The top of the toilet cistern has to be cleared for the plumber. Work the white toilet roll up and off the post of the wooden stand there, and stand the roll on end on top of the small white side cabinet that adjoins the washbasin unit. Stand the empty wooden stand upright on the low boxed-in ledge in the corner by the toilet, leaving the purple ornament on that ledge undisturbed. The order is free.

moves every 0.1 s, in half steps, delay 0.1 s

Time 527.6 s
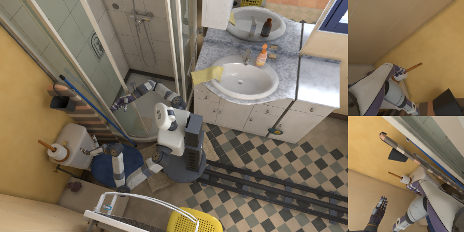C563 R375858444464502407411530535096t515488623i521606624m504606625r487607622l472604602e428913532 L330858382429506570567477570096t515512623i521394624m504394625r487393622l472396602e381916318

hold
Lt500501499i500498499
Lt500508497i500491496m500495498r500498499
Lt499515492i500484491m500490494r500492495l499495497
Lt501520487i500478485m500481487r500485490l499489492
Lt501517487m500481486r500483488l498482484
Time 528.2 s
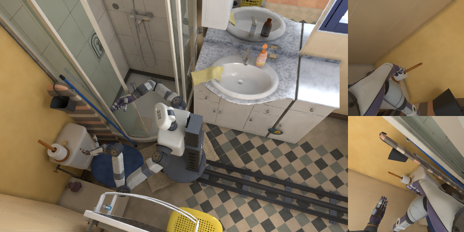C563 R375858444464502407411530535096t515488623i521606624m504606625r487607622l472604602e428913532 L330858382429507570567477570096t515519620i521389622m504389623r487391620l472395602e381916318

Lt499510491i500490490m500487490l499487487
Lt499506494i500495494m500494494r500492494
Lr500494495l499495494
Lt500499500i500501501m500501501r500498498l500498498
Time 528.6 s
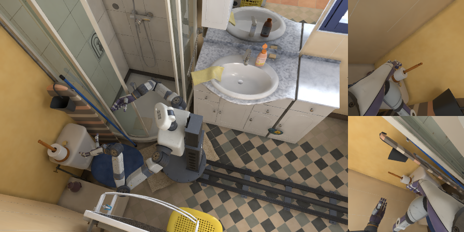C563 R375858444464502407411530535096t515488623i521606624m504606625r487607622l472604602e428913532 L330858382429507570567477570096t515536607i521371608m504371609r487373608l470378587e381916318

L489508498t500495504i500505504m500504504r500504503l501502502
L474522492497500501500r500505504
L454538486496500502500t500496504i500504503m500504503l501502503
L440550481495498504500t500498501m500501500l500501502
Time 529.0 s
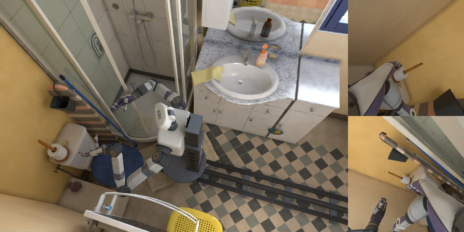C563 R375858444464502407411530535096t515488623i521606624m504606625r487607622l472604602e428913532 L328860382429507570568478570096t515533610i521374610m504374612r487374609l470379587e382918317

L430558479494498506500t500490506i500506503m500503501
L424564477492498504500t500499501i500501500m500500501e536532476
L419568477492500504500t500493504i500504502m500503502e533528479
L418570476492500504500t500505498i500497499m500499501e529528486
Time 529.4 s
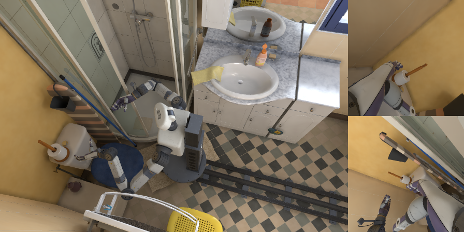C563 R375858444464502407411530535096t515488623i521606624m504606625r487607622l472604602e428913532 L315870378429508569568483572096t515526614i521379613m504376613r487375609l470380589e388925313

L418570476492498504500t500498501i500500501m500501500e521526495
L418570476492498504500t500505498i500497499m500499500e513522502
L416570477492498504500t500503498e507520507
L416570477494498506500m500499500e504520512
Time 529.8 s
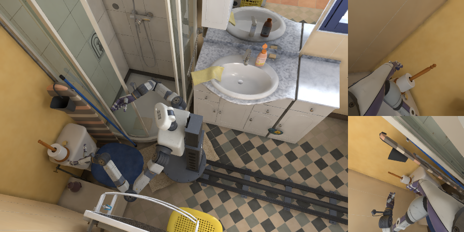C563 R375858444464502407411530535096t515488623i521606624m504606625r487607622l472604602e428913532 L298884373428510569568489573096t515527614i521378613m504377614r487375609l470380589e393929311

L418568478495498504500
L421564478493498503500
L429558481493498503500
L435552482495498504500
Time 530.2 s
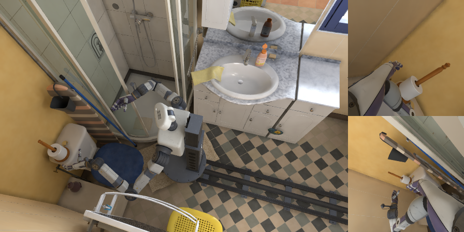C563 R375858444464502407411530535096t515488623i521606624m504606625r487607622l472604602e428913532 L282898369427511568568494573096t515530612i521376612m504376614r487375609l470380589e393933314

L442546485495498504500
L450540485
L457536488496500502500
L465530491496500502500
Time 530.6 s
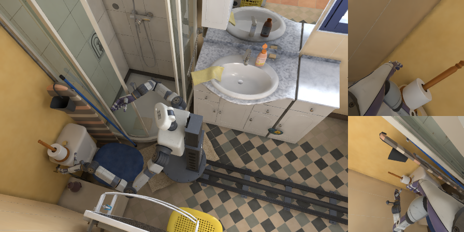C563 R375858444464502407411530535096t515488623i521606624m504606625r487607622l472604602e428913532 L271907365427512567567498574096t515530612i521376612m504376614r487375609l470380589e391935318

L476520493
hold
hold
hold
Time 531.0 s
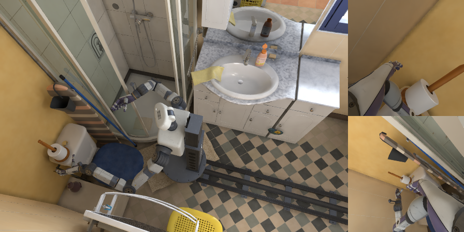C563 R375858444464502407411530535096t515488623i521606624m504606625r487607622l472604602e428913532 L265911364427512567568500574096t515530612i521376612m504376614r487375609l470380589e389935321

hold
Le500516517
Le500534539
Le501544556
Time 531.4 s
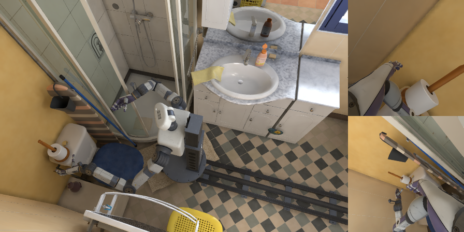C563 R375858444464502407411530535096t515488623i521606624m504606625r487607622l472604602e428913532 L266911364427512567567500574096t515530612i521376612m504376614r487375609l470380589e389938324

Le501542563
L500500500e500540568
Le499536572
Le497530575
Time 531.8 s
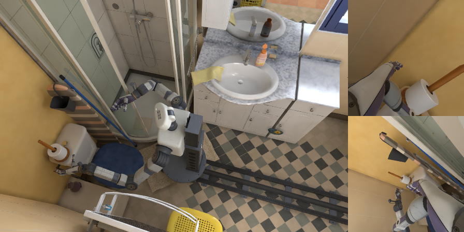C563 R375858444464502407411530535096t515488623i521606624m504606625r487607622l472604602e428913532 L266911364427512567567500574096t515530612i521376612m504376614r487375609l470380589e389944333

Le498522567
hold
hold
hold
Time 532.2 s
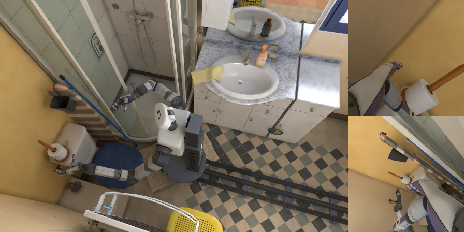C563 R375858444464502407411530535096t515488623i521606624m504606625r487607622l472604602e428913532 L266911364427512567567500574096t515530612i521376612m504376614r487375609l470380589e389948345

L487502513i500501500m500501500r500501501l501501501
L469504528t500497502i500503502m500502501
L454508543500498500500t500499501i500501501m500501501
L446510548t500498502i500501501
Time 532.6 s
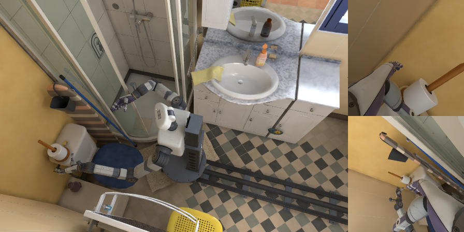C563 R375858444464502407411530535096t515488623i521606624m504606625r487607622l472604602e428913532 L262912367427512567567500574096t515529613i521378613m504377614r487376610l471380590e387947347

L444510551t500501500i500499500
L445508550t500501499
L448508549
L453508545
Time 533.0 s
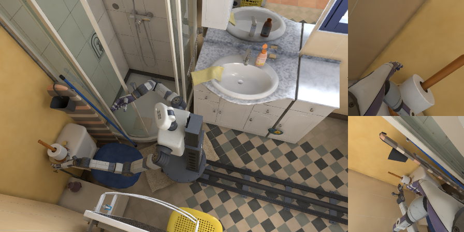C563 R375858444464502407411530535096t515488623i521606624m504606625r487607622l472604602e428913532 L250914378426512566567500574096t515530613i521377613m504377615r487376610l471381590e379938359

L459508540
L466506532
L472504524
L479502517
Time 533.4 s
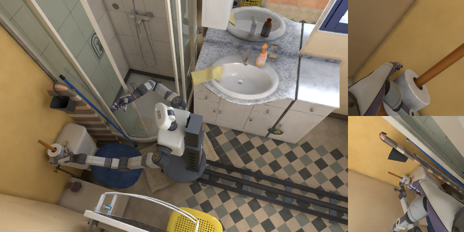C563 R375858444464502407411530535096t515488623i521606624m504606625r487607622l472604602e428913532 L242915385426512566567500574096t515530612i521377614m504377615r487376610l471381590e374930365

L489502509
hold
hold
L500500500
hold
